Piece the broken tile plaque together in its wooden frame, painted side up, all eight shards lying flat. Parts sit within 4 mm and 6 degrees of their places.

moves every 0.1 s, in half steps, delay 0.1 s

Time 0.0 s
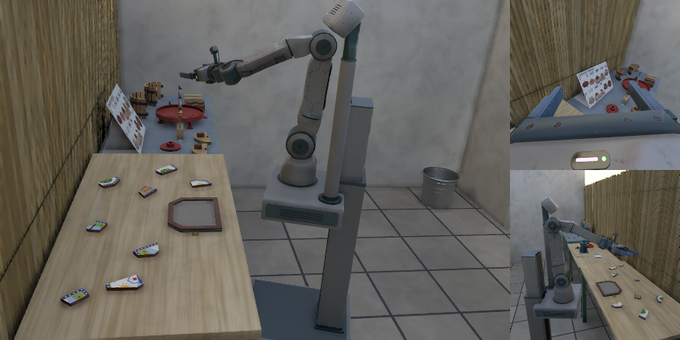C523 R442606748431514571569482570110e564566702

hold
B501500505
B504500519
B509500539
R498500498 B513501556
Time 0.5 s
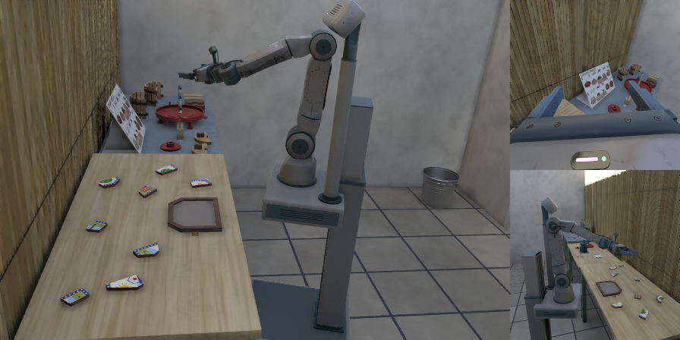C523 R440606745429514569566482572110e564566702

B515501565
R498500498 B515501566
B514501561
B511501551
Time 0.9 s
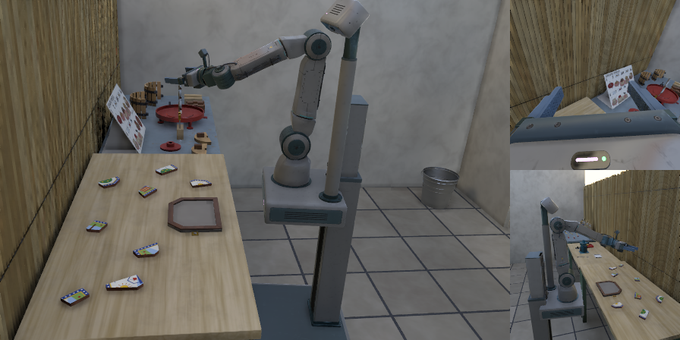C523 R428606720418514555552482583110e558566702

B508500535
B504500515
R501500504
R500500504
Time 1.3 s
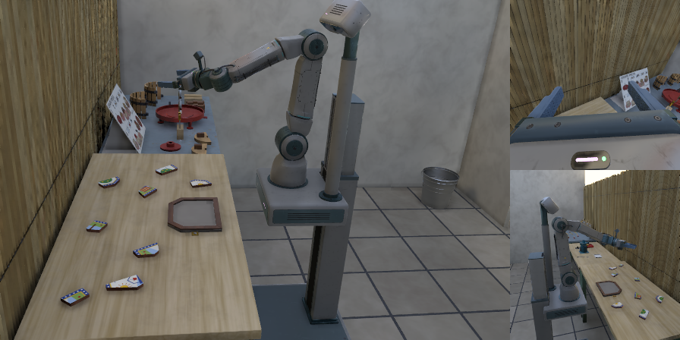C523 R424606708413514547545482588110e554566701

hold
hold
hold
hold
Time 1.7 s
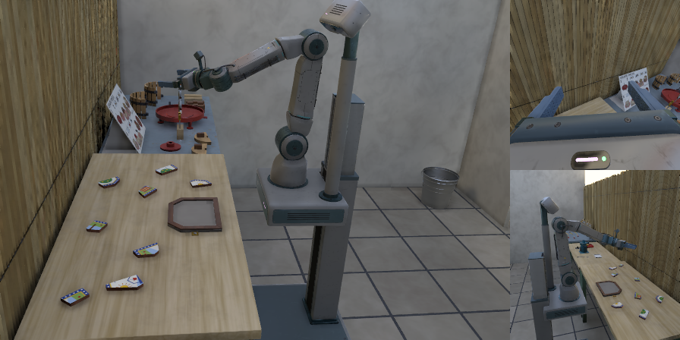C523 R424606709413514548545482587110e555566701

R499502502
R495510507499502497500
R491526518495506490500
R485546531492512482500
R480566544489516477500
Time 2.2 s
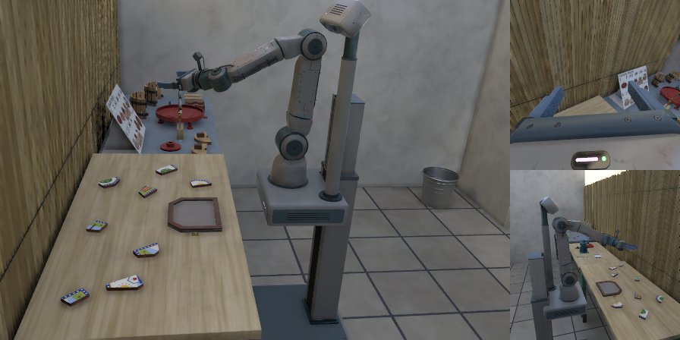C523 R423609711415518549546481587110e553565701

R476588553485520471500
R476604559481522465500
R479618563475522463500
R483628564471524462500
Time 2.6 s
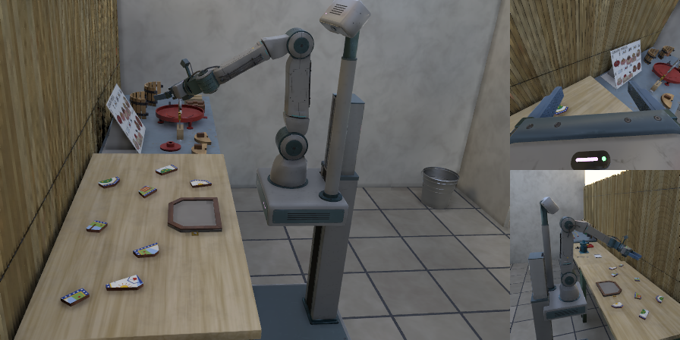C523 R419626721428539557554480582110e540565700

R486634561467524462500
R488636557464524465500e398522522
R492634552462522469500e401528532
R493628549463522474500e408534537
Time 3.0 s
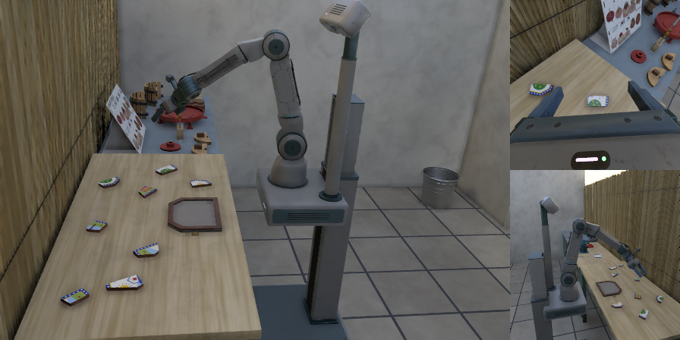C523 R415653734452568555562483576110e519568701

R494618540463520480500e415538535
R493606536465518485500e425538536
R494592534469516491500e436536536
R493578530475516493500e446534536
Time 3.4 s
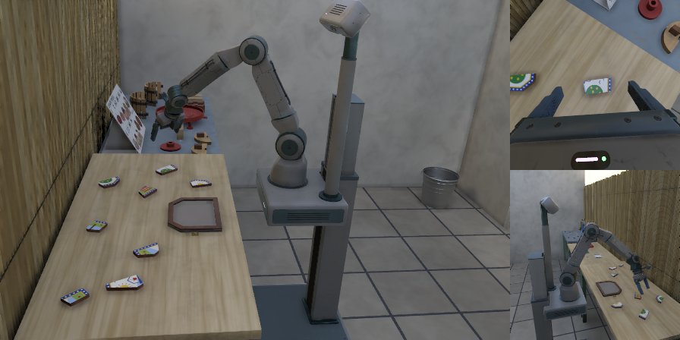C523 R413679743471587540571491570110e501576709

R496562524481512495500e459530530
R496546518485508499500e473524522
R498528510491506501500
R499510504
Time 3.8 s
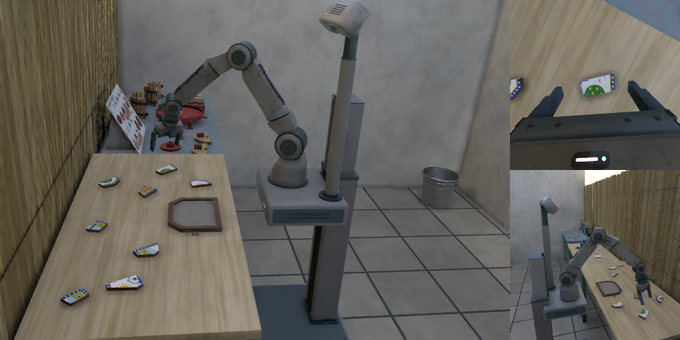C523 R412693749478593528577499564110e492582715

R500502500
hold
hold
R499514502
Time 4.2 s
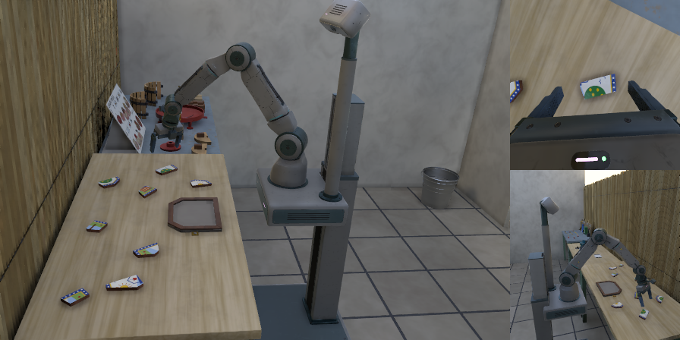C523 R412694749478594527578500563110e491583716

R501530503498500499500
R501548504
R502556507
R501552504
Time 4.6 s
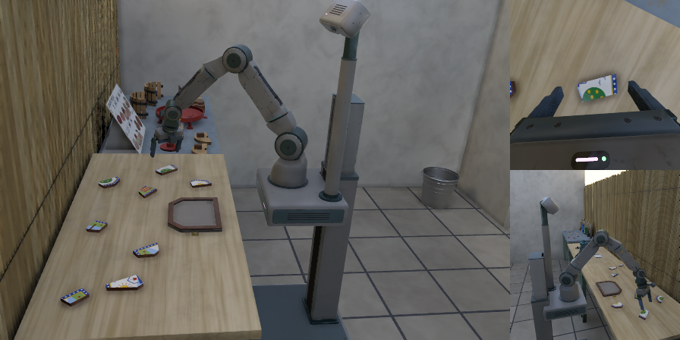C523 R412701750478594526578500563110e488586717

R501536503
R501516503
hold
R500500500
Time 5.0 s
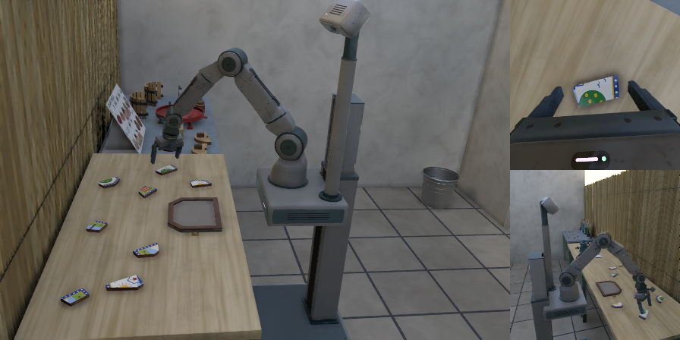C523 R412708751478594526578500563110e484589718

hold
R500502500
R500514500503500499500
R500528500503498499500
R501536498
R502536501
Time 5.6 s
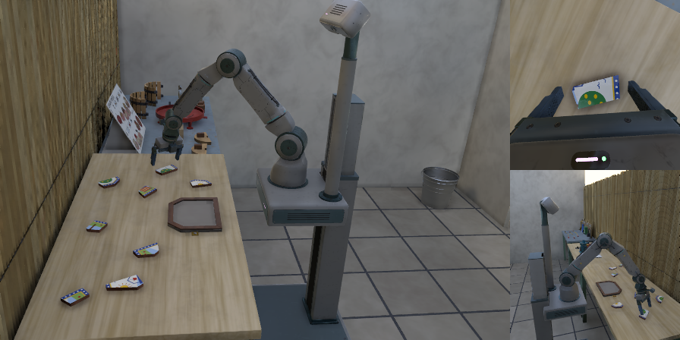C523 R412711750479594527577499563110e482591717

R500528500
R500522500
R500510500
R500504500502500501472
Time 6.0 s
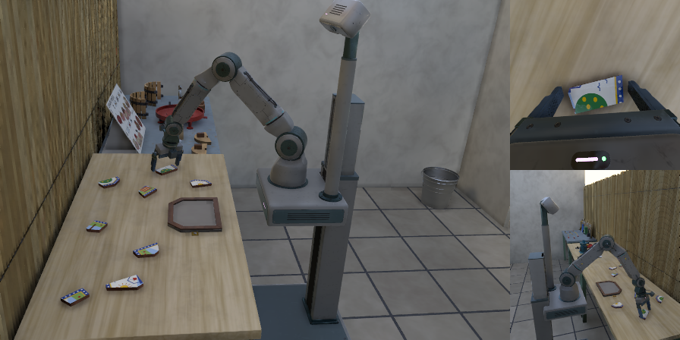C523 R412717751478594527577499563110e478594717

hold
hold
hold
hold
hold
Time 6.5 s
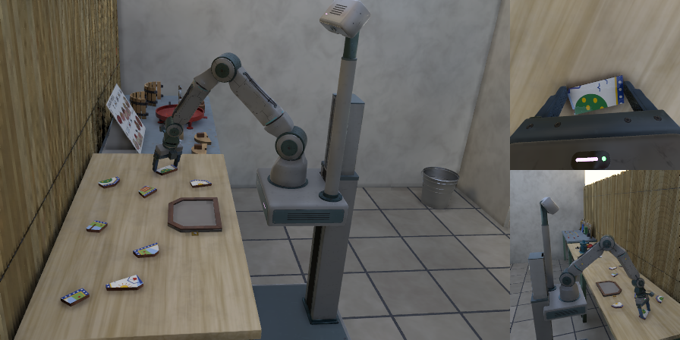C523 R412717751478594528577499563095e478594716

R501486496497502501500
R503472491492508504500
R507464475481524512500
R511468453470542519500
R514474437463556520500
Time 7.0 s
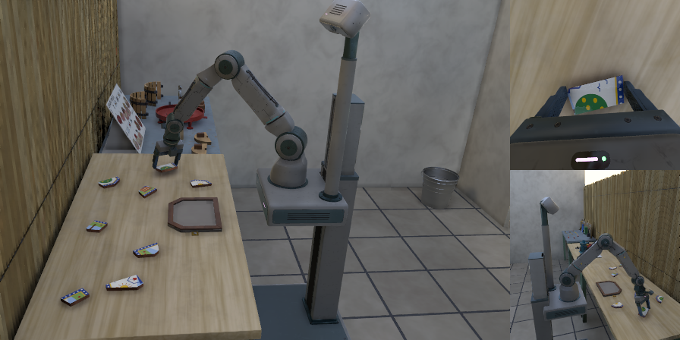C523 R413713748476594523582506557095e482591718

R518478428460564522500
R519482424461570520500
R521484420462574516500
R521486418464576510500
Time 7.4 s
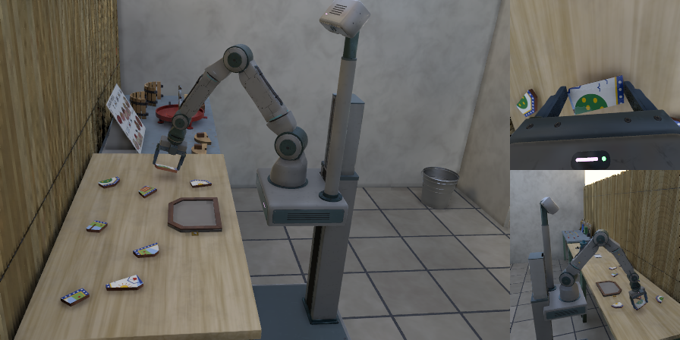C523 R417708734469595510595530511095e489584717

R523488421468576507500
R524488422467576503500
R527490420468576501500
R527490420467578498500
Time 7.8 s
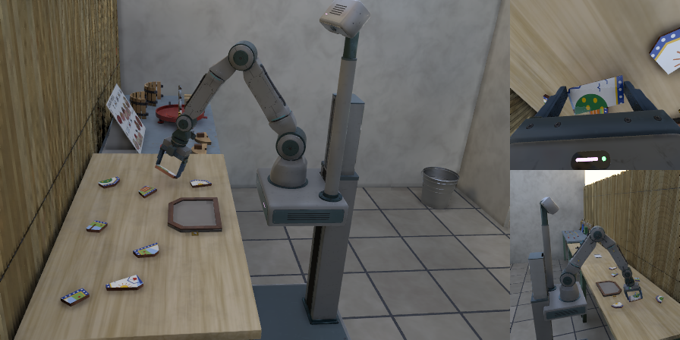C523 R421706717467594504582531452095e494580706

R529492421467578498500
R528492423467578498500e521488442
R530492424469576497500e521490442
R529494421470576495500e524492445
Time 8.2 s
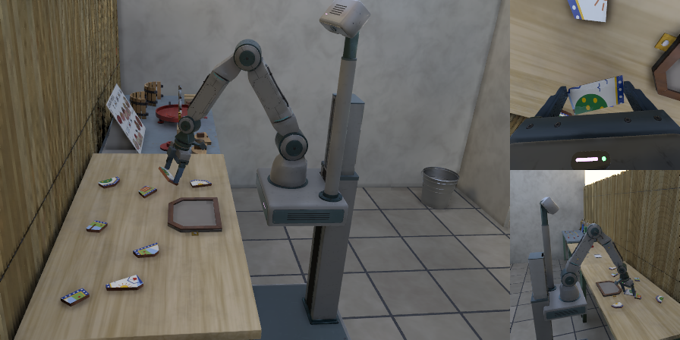C523 R427704701469595499541513410095e498577695

R530494424468578495500e527494448
R531494426468578495500e529496451
R531496426470578493500e528496453
R531498426471578492500
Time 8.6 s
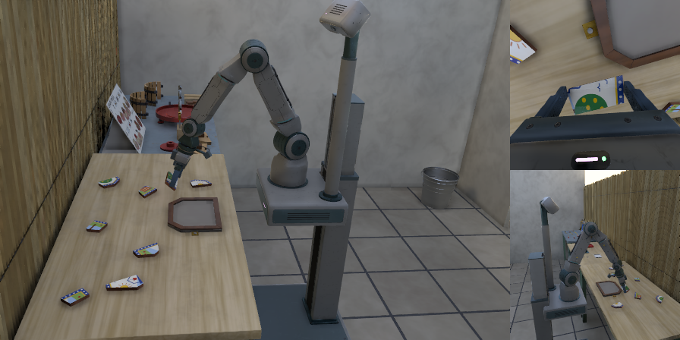C523 R434703685471595495487491401095e504576683

R533500427471578487500
R534500430468576482500
R533502433467574475500
R530504436466570466500
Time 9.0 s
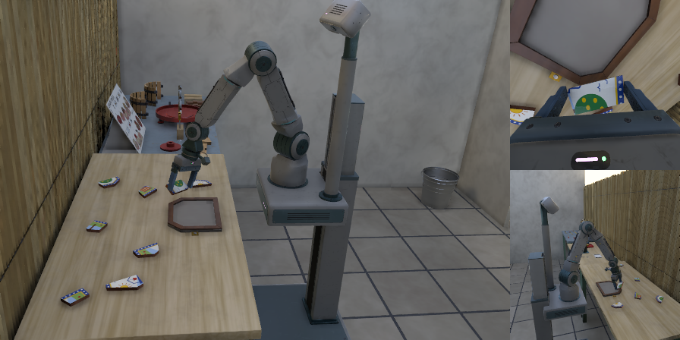C523 R441703669475596490435476428095e509576674

R528506440466564460500
R525508449470554459500
R521510459473542463500
R514512473479528471500
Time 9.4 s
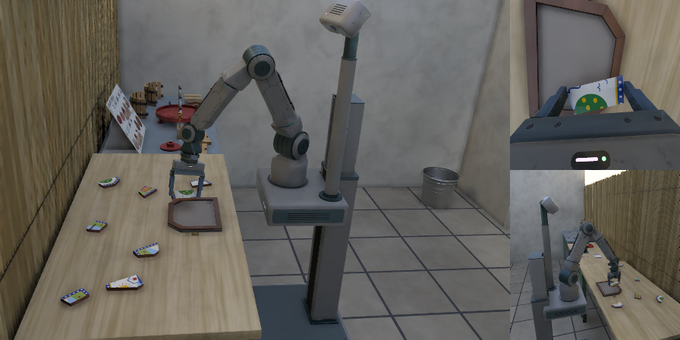C523 R447704657494597475405486471095e506579669

R507512486488516481500
R504508495495508492500
hold
R502500501
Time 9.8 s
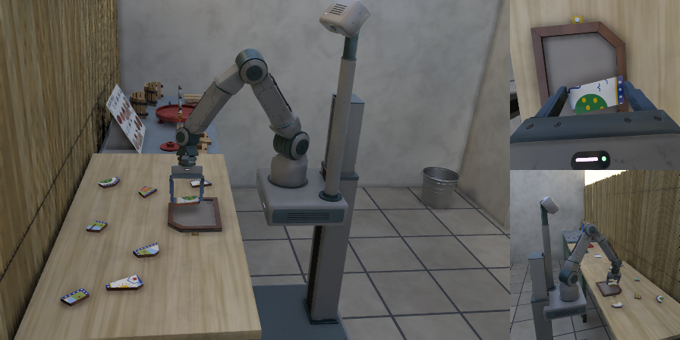C523 R449706653504594465401499486095e501582668

hold
R500500500
R500504500
R500508500
R502512501
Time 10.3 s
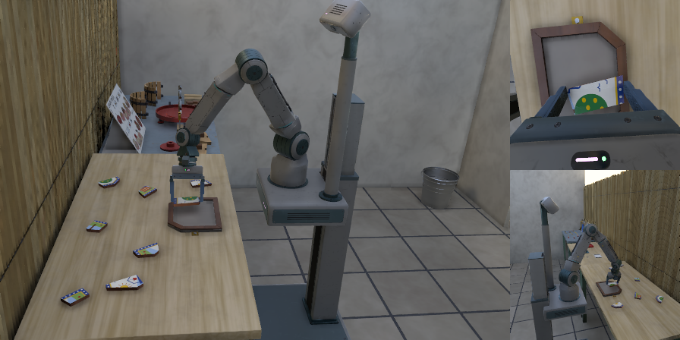C523 R449707653504594465401499486095e501582668

R502512501500498500500
R500510500
R501510498
R501510498
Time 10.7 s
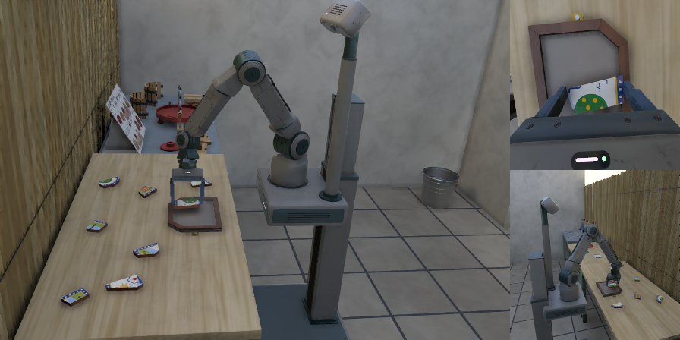C523 R449709653504594465401499486095e499583667

R502510501
R499510502e495508490
R499512502
R500510500
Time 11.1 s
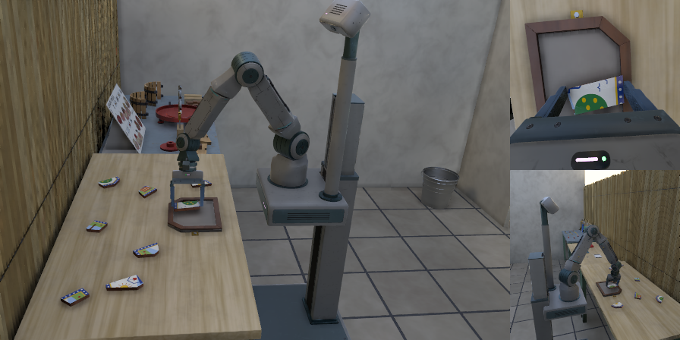C523 R449712653504594465401499486095e498585666

R500510500
R500508500
R498508499
R498506499
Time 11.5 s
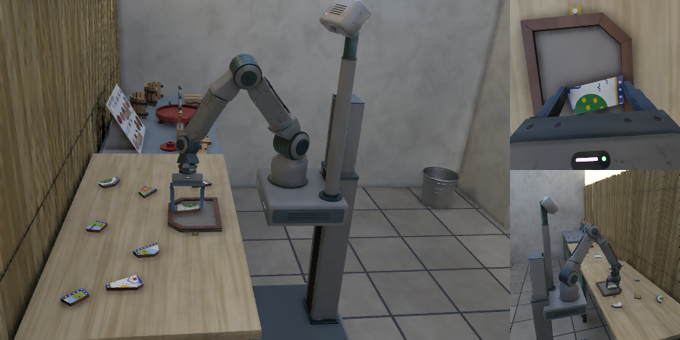C523 R449714653504594465401499486095e496586665

R498504499
hold
hold
R499502502502500501510
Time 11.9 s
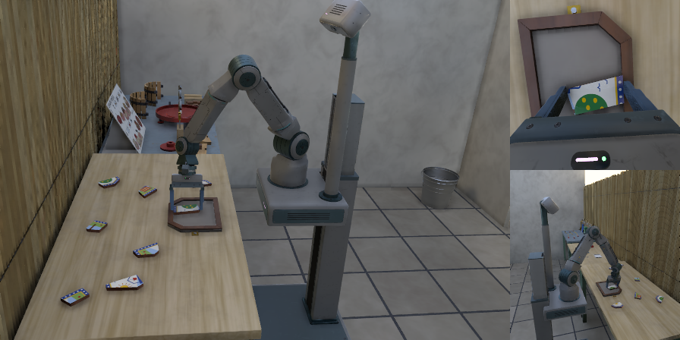C523 R449715652504594465401499485095e495587665

R499502502502500501507
hold
hold
hold
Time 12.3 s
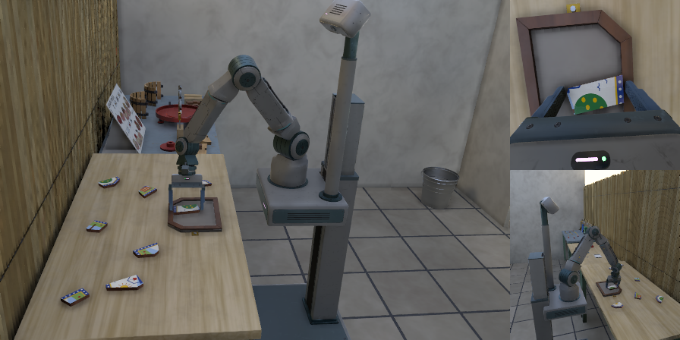C523 R449715653504594466401499485102e495587665

hold
R500484500
R492470504504500506505
R470470517517500523500
R441480532532498540500
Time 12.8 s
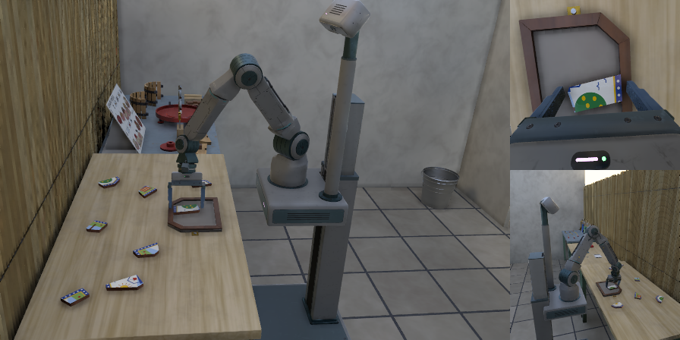C523 R448712653502594467401498486107e498585665

R410484548536494547500
R386484561532488548500
R378486570522486534500
R380490573517484519500
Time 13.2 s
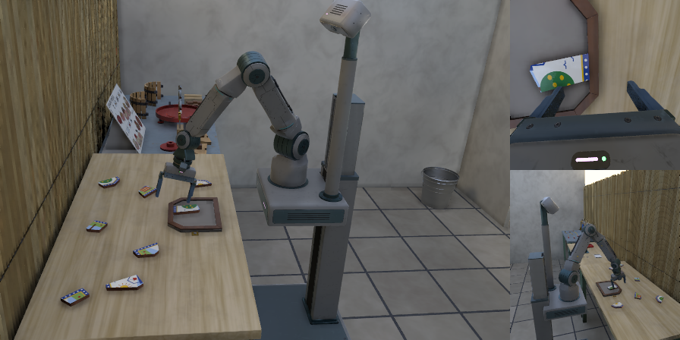C523 R431708662474596488407472478107e502584664

R384492573514484509500
R388494572513484505500
R390494575511484504500e434548512
R391496575511484506500
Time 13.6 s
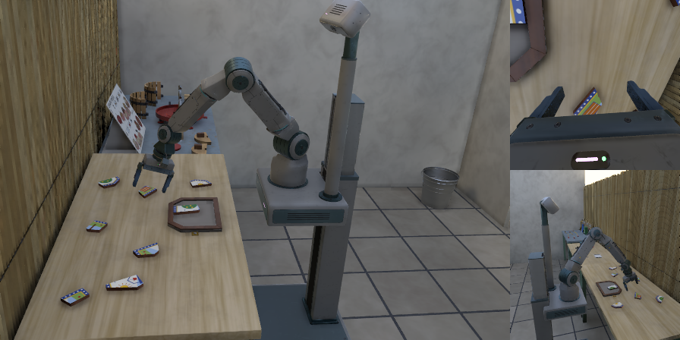C523 R407706677466594494413467464107e489591666

R392498575511484506500
R392498580514486503500
R394500580520486499500
R398502580526488493500
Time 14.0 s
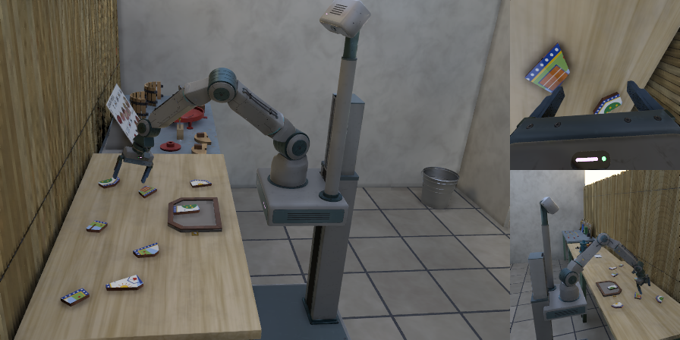C523 R384706693464593498419468451107e475602671

R409504573537492486500
R424506562543496482500
R448508538537498486500
R470508523526498493500
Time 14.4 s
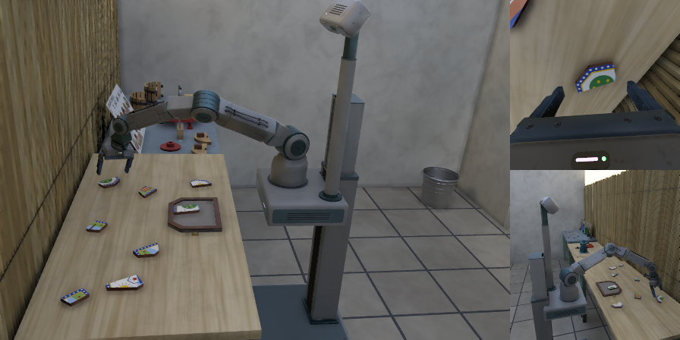C523 R365707708474595519420490441107e461624673

R488504510514500497500
R497502501504500499500
R498500499
hold
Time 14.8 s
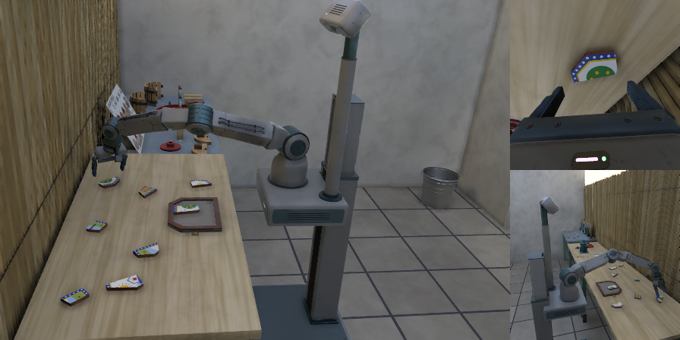C523 R361708711477592531420501440107e457633673

R500500500
R500502500
R499514502
R499528504
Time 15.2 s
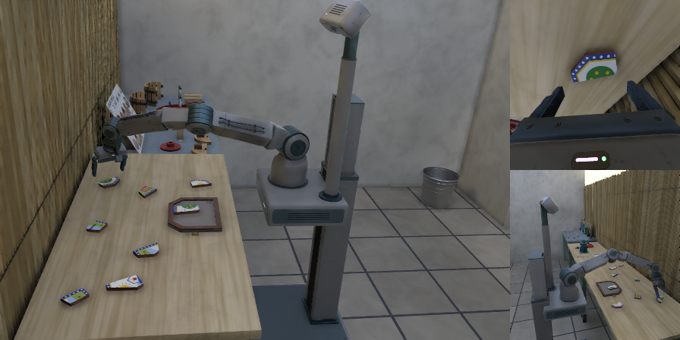C523 R361708711477592530420500440107e458633673

R499536504
R499534502
R500528500
R500520500
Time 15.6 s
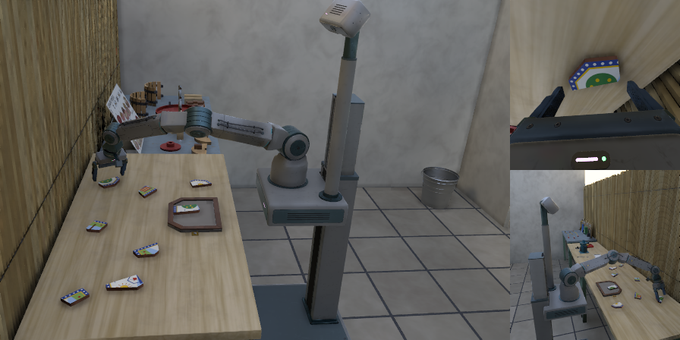C523 R361715712477592530420500440107e456636673

R500510500
R500504500502500501469
hold
hold
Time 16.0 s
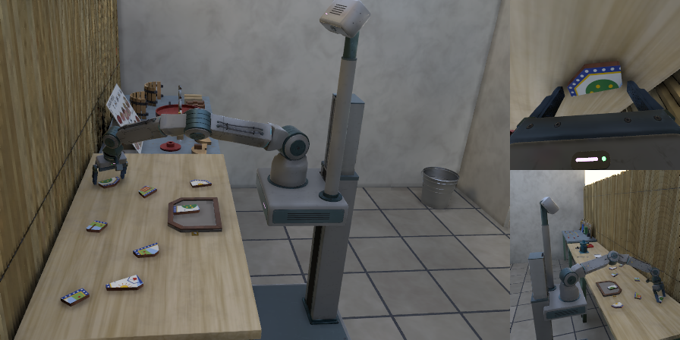C523 R361717712477592531420500440107e456638673

hold
hold
hold
R503482499497496501500
R508466495493490502500
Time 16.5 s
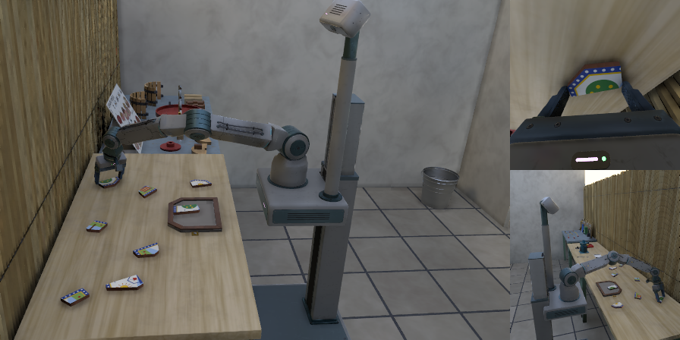C523 R361718712477592531420500440089e456638673

R530456481482472502500e529414502
R553462466475450504500
R575466451481430506500
R591472444493420508500
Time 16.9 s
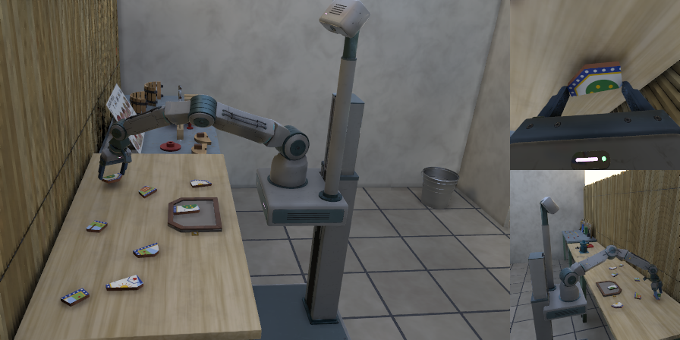C523 R366710708470594515434491425089e461622674

R600478436509414505500
R602482435521414501500
R602488437529414498500
R602490442529416498500
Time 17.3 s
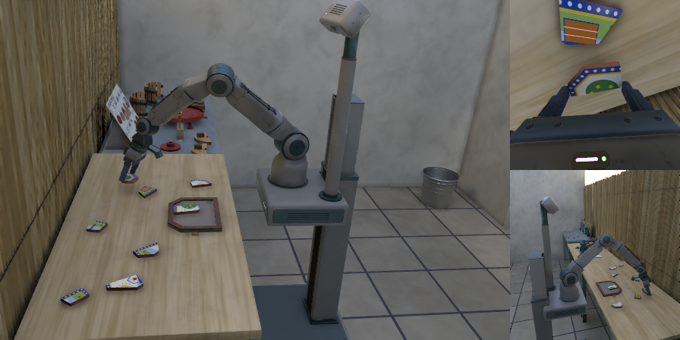C523 R386705696462593498488493401089e476597682

R601494445529416498500
R600494447526418499500
R600498447526418499500
R600500449526418499500
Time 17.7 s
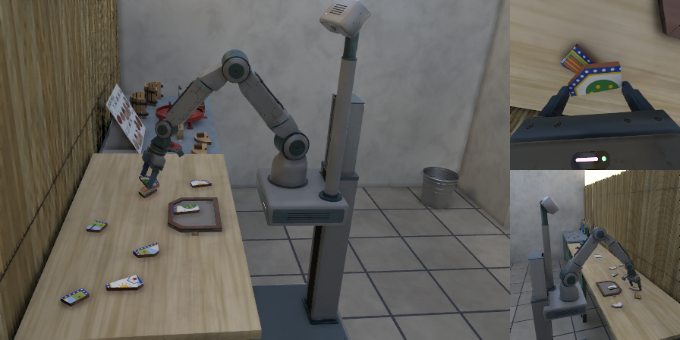C523 R407704683465593495547513413089e489585685

R601502450522416497500
R601504452517416494500
R595508456506418485500e516486542
R585514461491422478500e493498561
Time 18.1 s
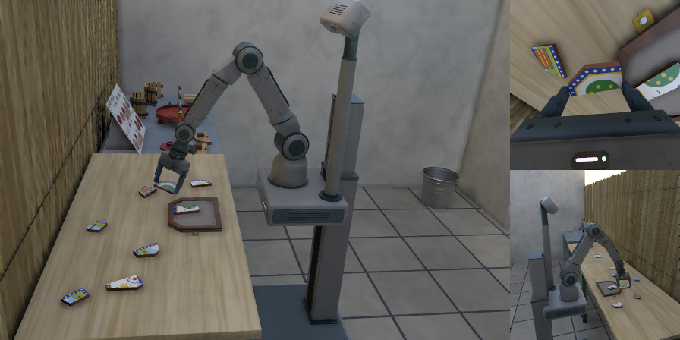C523 R429704673470595491588523458089e498578688

R571518469478432473500e470512583
R558520476469446474500
R536518483471464481500
R519518490477480487500
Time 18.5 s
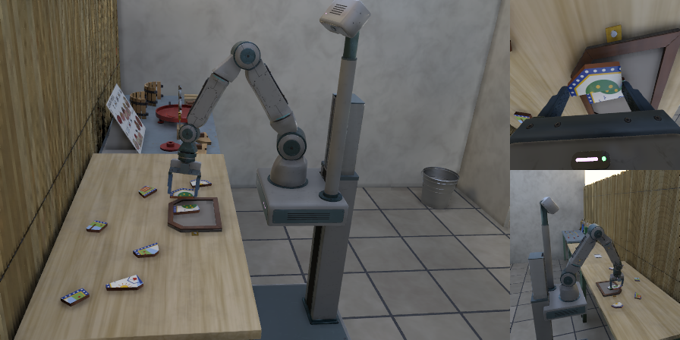C523 R444707666496596471600506505089e494580703

R508512495488492493500
R503506499
hold
hold
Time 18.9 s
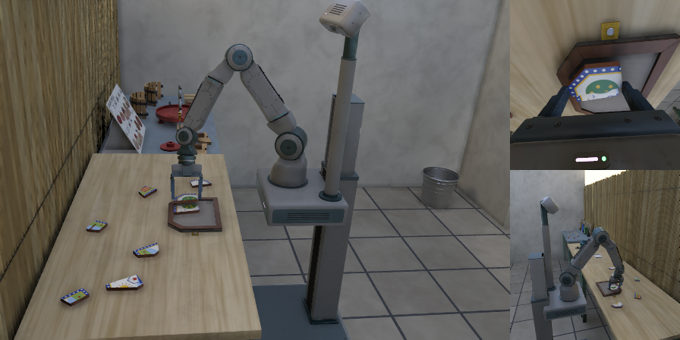C523 R447710664504592461599501514089e489584711

hold
hold
R498500499501500498500
R498502499503500499500
R498504499503500499500
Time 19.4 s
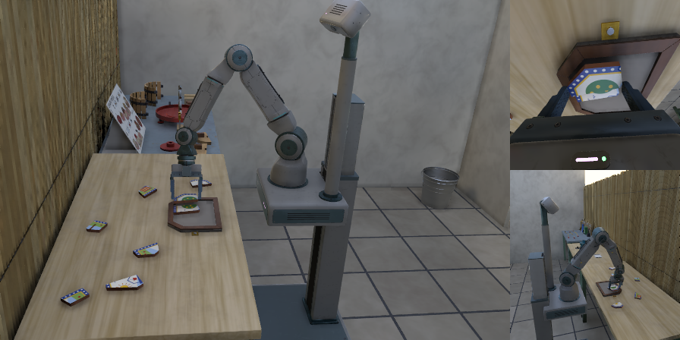C523 R447710664505592461599501514089e489584710

R500506500
R500506500
R500508500
R501508498
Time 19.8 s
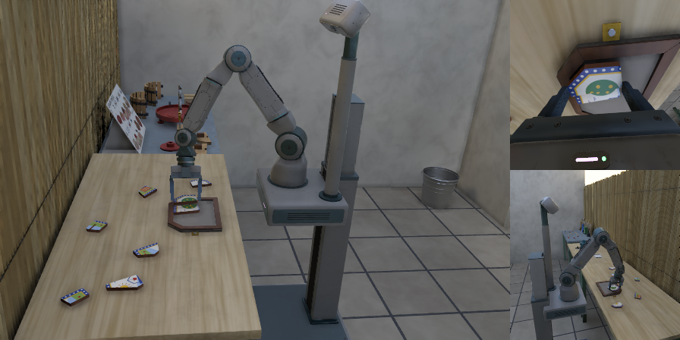C523 R447712664505592462599500514089e488584710

R501508496
R501506496
R501506498
R500506500
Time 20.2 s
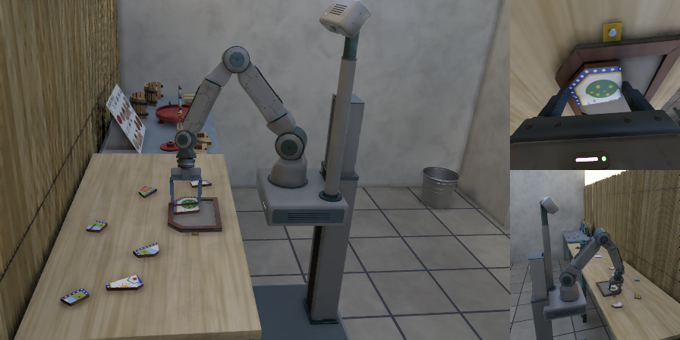C523 R447713664505592462599500514089e486585710

R499508502
R499506502
R499504502
hold
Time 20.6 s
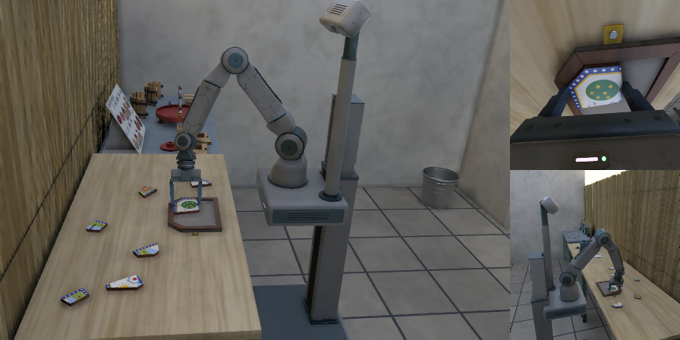C523 R447715664505592462599500514089e485586710

hold
R500500500500500500510
R500500500500500500507
hold
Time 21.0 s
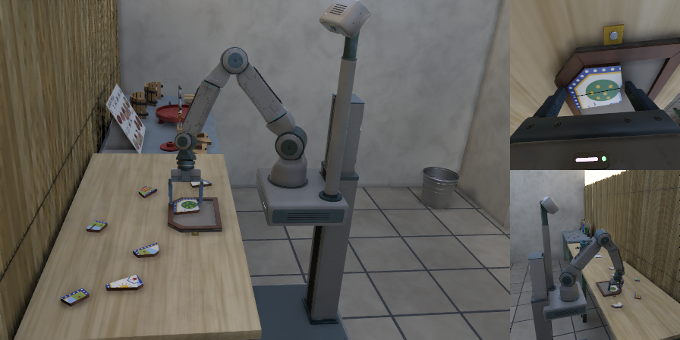C523 R447715664505592462599500514098e485587710

hold
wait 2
R500486500
R500468500504500501500
R500446500514500514500
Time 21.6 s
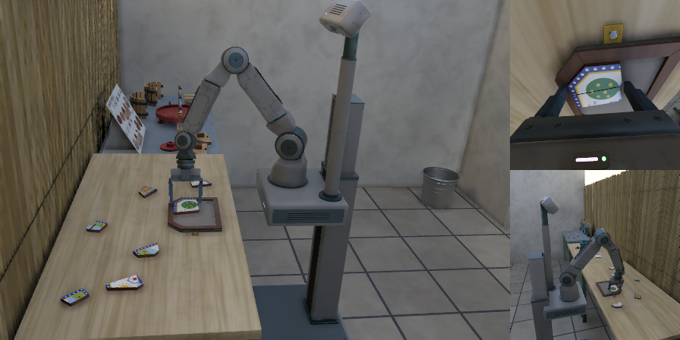C523 R447713664505592462599500514096e486586710

R501430498525502526500
R503424499532502535500
R502428501534502536500
R500446500528502529500
